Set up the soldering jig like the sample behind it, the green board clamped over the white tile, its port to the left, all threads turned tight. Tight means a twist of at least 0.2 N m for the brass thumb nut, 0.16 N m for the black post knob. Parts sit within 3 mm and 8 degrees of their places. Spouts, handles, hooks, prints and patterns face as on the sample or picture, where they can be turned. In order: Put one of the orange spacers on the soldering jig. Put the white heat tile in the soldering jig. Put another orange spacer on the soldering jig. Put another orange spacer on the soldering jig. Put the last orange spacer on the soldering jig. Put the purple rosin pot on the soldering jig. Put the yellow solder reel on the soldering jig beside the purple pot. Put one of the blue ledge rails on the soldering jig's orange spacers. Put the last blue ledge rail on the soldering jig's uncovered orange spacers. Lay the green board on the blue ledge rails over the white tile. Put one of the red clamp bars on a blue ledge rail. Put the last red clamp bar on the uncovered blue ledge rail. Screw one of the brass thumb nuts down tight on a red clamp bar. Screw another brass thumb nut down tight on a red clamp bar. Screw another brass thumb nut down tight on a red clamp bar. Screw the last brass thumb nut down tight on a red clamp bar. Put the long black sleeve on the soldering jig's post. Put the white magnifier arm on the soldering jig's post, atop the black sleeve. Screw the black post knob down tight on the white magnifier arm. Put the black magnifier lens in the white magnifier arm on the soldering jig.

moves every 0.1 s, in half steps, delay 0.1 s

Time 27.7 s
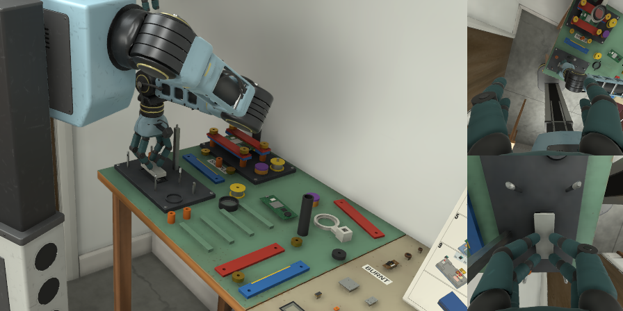C527 R460678586500600500420500439012t519485631i519513631m481513631r481485631e516615535 L442581612500600500586500449112t519566631i519434631m481434631r481566631e367539616

R500518497
R498516499
hold
hold
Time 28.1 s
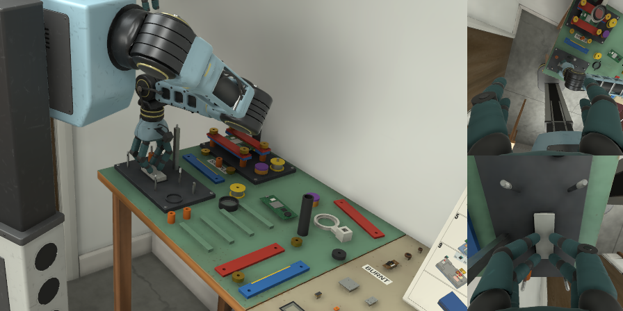C527 R461681586500600500421500439012t519485631i519513631m481513631r481485631e516616534 L442581612500600500586500449112t519566631i519434631m481434631r481566631e367539616

R500502497
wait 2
Rt500515493i500480490m500480490r500520490
Rt500506497i500491496m500491496r500510496
Rt500496499i500504499m500504499r500497499
Rt500493500i500509500m500509500r500493500
Rt500492500i500510500m500510500r500492500
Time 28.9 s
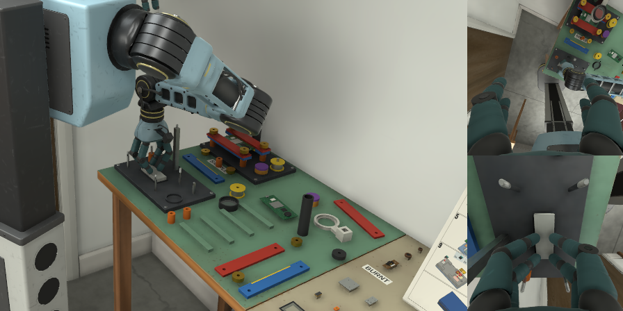C527 R461682586500600500420500439013t519484630i519514630m481514630r481485630e516616534 L442581612500600500586500449112t519566631i519434631m481434631r481566631e367539616

Rt500493501i500510501m500510501r500491501
Rt500497501i500504501m500504501
Rt500500501i500501500m500501500r500499500
Rt500501500i500499500m500499500r500501500
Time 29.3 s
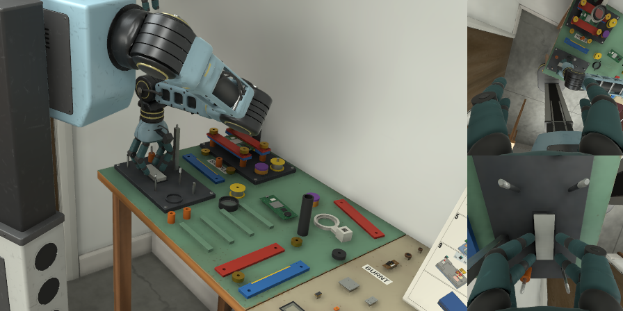C527 R461682586500600500420500439030t519477632i519523631m481523631r481476631e516616534 L442581612500600500586500449112t519566631i519434631m481434631r481566631e367539616

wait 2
R501480498i500499500m500499500r500501500
R501458498
R501426498500498500500
R501402496500496500500
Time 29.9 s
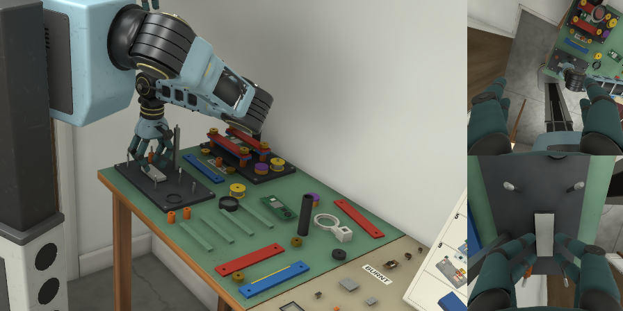C527 R461678586500600500420500439028t519478631i519522631m481522631r481478631e516616534 L442581612500600500586500449112t519566631i519434631m481434631r481566631e367539616

R508396483502486501500
R518404468503474502500
R537428443505460504500
R556452419505448507500
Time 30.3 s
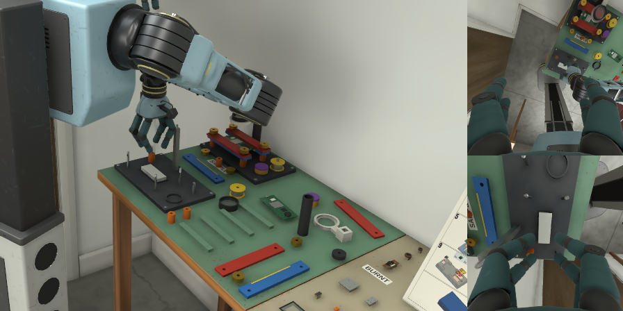C527 R462663583499600501426500433028t519478631i519522631m481522631r481478631e521611534 L442581612500600500586500449112t519566631i519434631m481434631r481566631e367539616

R571478401505436509500
R575498389507428511500
R572516383506424512500
R561526380504420514500
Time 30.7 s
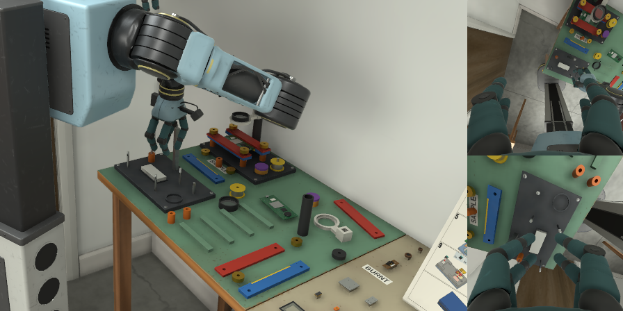C527 R473659569493600504453500412028t519478631i519522631m481522631r481478631e533605519 L442581612500600500586500449112t519566631i519434631m481434631r481566631e367539616

R545536378502420514500
R531542377502422514500
R509546379500430513500
R488548389499438512500
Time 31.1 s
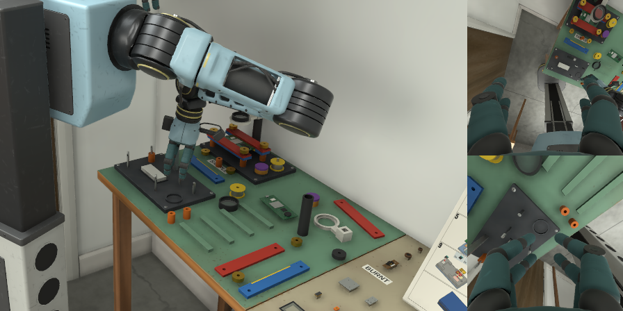C527 R480665550484599501494500400028t519478631i519522631m481522631r481478631e539598496 L442581612500600500586500449112t519566631i519434631m481434631r481566631e367539616

R472550406498448509500
R465548429499460507500
R472546455499474504500
R481540475e497512508
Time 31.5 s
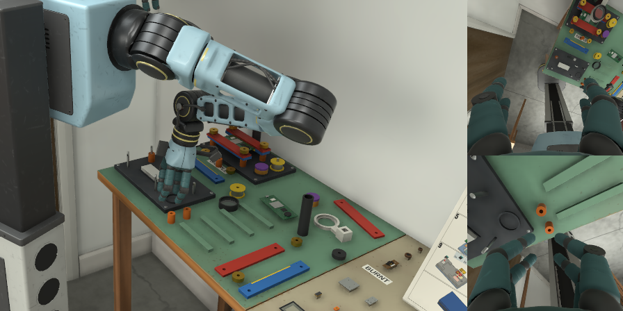C527 R476673535479598496521500402028t519478631i519522631m481522631r481478631e539596486 L442581612500600500586500449112t519566631i519434631m481434631r481566631e367539616

R490528490499494502500e498508509
R495514496
R497504498500498500500
hold
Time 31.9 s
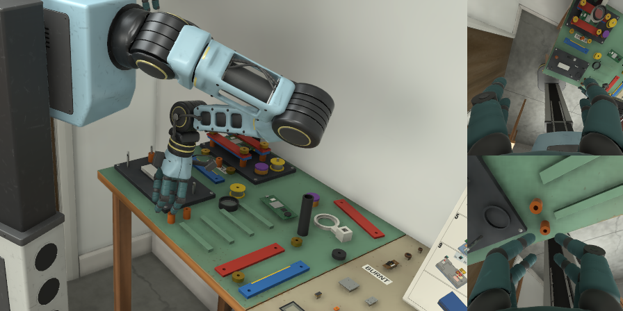C527 R475677533479598494526500403028t519478631i519522631m481522631r481478631e538598487 L442581612500600500586500449112t519566631i519434631m481434631r481566631e367539616

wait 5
R499500502
hold
hold
hold
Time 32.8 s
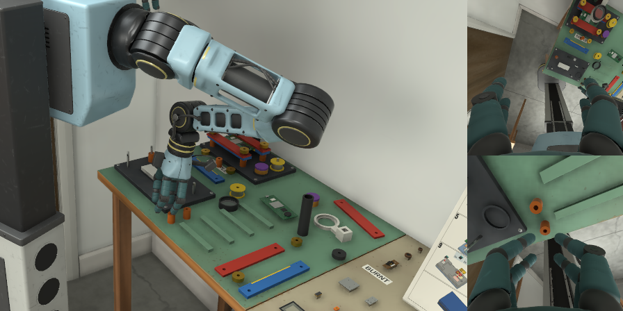C527 R475677533479598494526500403028t519478631i519522631m481522631r481478631e538598487 L442581612500600500586500449112t519566631i519434631m481434631r481566631e367539616

R498506499
R497514498
R497524498
R497528498
R497526498
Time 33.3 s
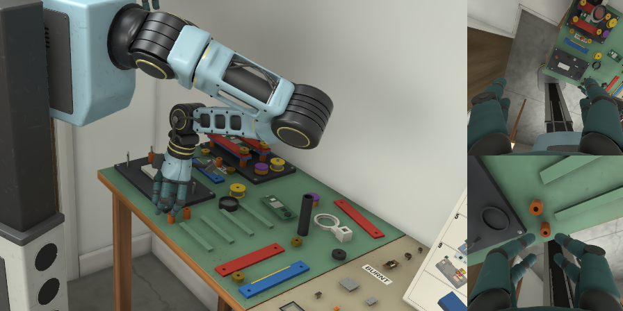C527 R475679533479598494526500403028t519478631i519522631m481522631r481478631e538599487 L442581612500600500586500449112t519566631i519434631m481434631r481566631e367539616

R498522499
R498516499
R498512499
hold
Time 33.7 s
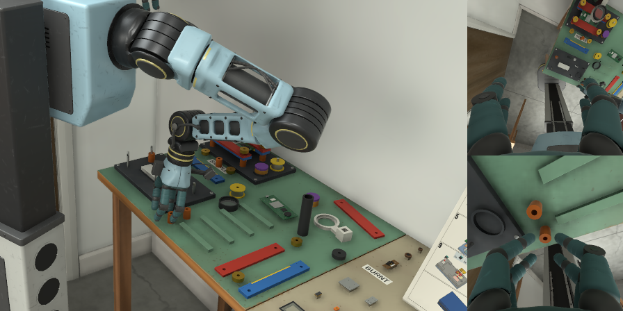C527 R475683533479598494526500403028t519478631i519522631m481522631r481478631e538601488 L442581612500600500586500449112t519566631i519434631m481434631r481566631e367539616

hold
hold
Rt500505500i500495500m500495500r500504500
hold
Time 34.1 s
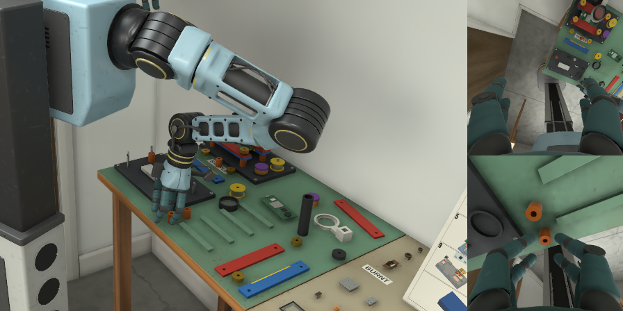C527 R475684533479598494526500403028t519478631i519522631m481522631r481478631e537601488 L442581612500600500586500449112t519566631i519434631m481434631r481566631e367539616

Rt500505500m500495500r500504500
Rt500505500i500495500m500495500r500504500
Rt500505500i500495500m500495500r500504500
Rt500505500i500495500m500495500r500504500
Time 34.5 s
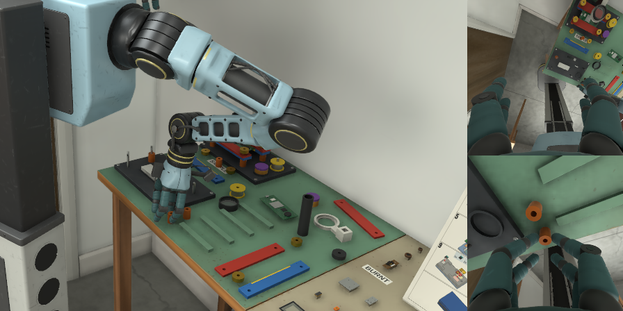C527 R475684533479598494526500403016t519484631i519517631m481516631r481483631e537601488 L442581612500600500586500449112t519566631i519434631m481434631r481566631e367539616

Rt500500499i500501500m500495500r500504500
Rt500499499i500500499m500495500r500504500
Rm500495500r500504500
Rm500495500r500504500
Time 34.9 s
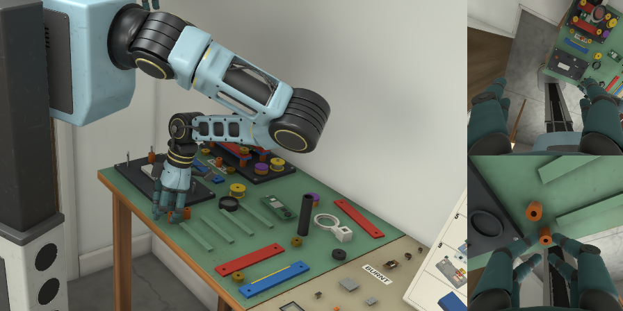C527 R475684533479598494526500403017t519484631i519517631m481510631r481487631e537601488 L442581612500600500586500449112t519566631i519434631m481434631r481566631e367539616

Rm500495500r500504500
Rm500496500r500504500
Rm500499500r500499500
Rt500507498i500489496m500490495r500509496
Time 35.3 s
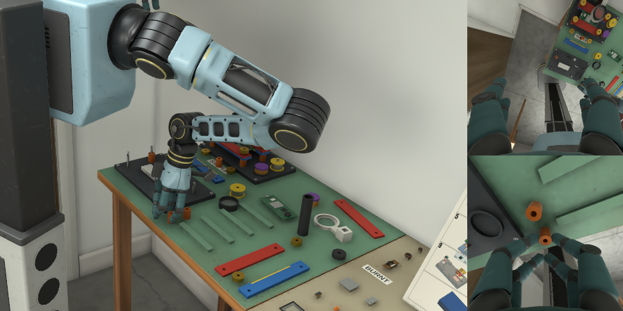C527 R475684533479598494526500403017t519484631i519517631m481506631r481491631e537601488 L442581612500600500586500449112t519566631i519434631m481434631r481566631e367539616

Rt500514494i500479491m500480488r500519489
Rt500518492i500472486m500474483r500526484
Rm500476484
Rt500514494i500477489m500479487r500521488
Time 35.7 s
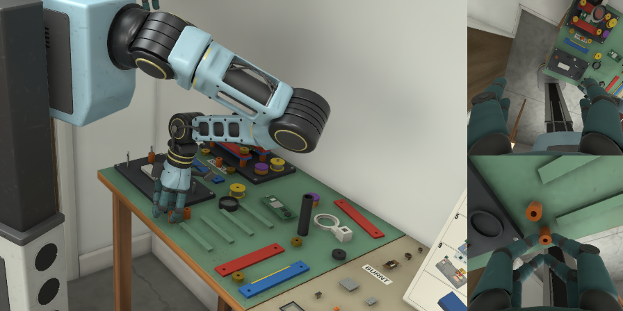C527 R475684533479598494526500403011t519487630i519514630m481503630r481493629e537601488 L442581612500600500586500449112t519566631i519434631m481434631r481566631e367539616

Rt500509497i500486494m500487493r500513494
Rt500506498i500489496m500490495r500510496
hold
Ri500489496r500511495
hold
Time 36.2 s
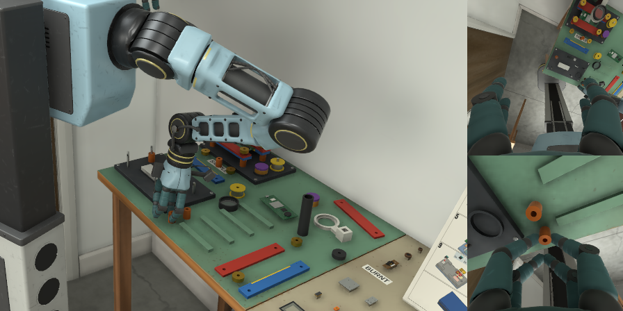C527 R475684533479598494526500403012t519486630i519514630m481504630r481492630e537601488 L442581612500600500586500449112t519566631i519434631m481434631r481566631e367539616

R498496499
R497482500
R496466505
R487448520
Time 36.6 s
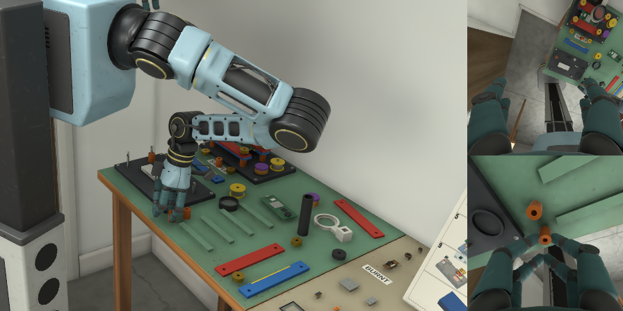C527 R475683533479598494526500403013t519486630i519514630m481504630r481492630e538601488 L442581612500600500586500449112t519566631i519434631m481434631r481566631e367539616

R475436541
R456430572
R439430597e487532620
R428434617
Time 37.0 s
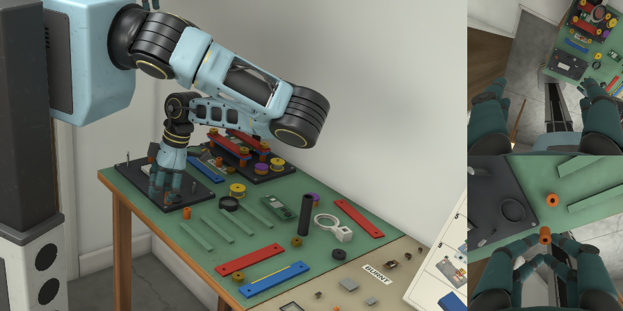C527 R471673541479598494526500403013t519486630i519514630m481504630r481492630e538601493 L442581611500600500586500449112t519566631i519434631m481434631r481566631e367539616

R421440626500498500500
R418444629
R417450631
R416456632
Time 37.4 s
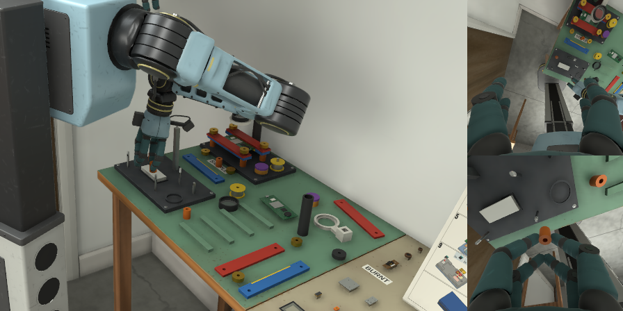C527 R459664561479598493527499404013t519486630i519514630m481504630r481492630e533607516 L442581612500600500586500449112t519566631i519434631m481434631r481566631e367539616

R417466631503498500500t500509497i500486494m500487493r500514493
R423480623t500511496i500483493m500484491r500517492
R432496609t500513495i500480491m500482489r500519490
R447520586t500514494i500477489m500479487r500521488
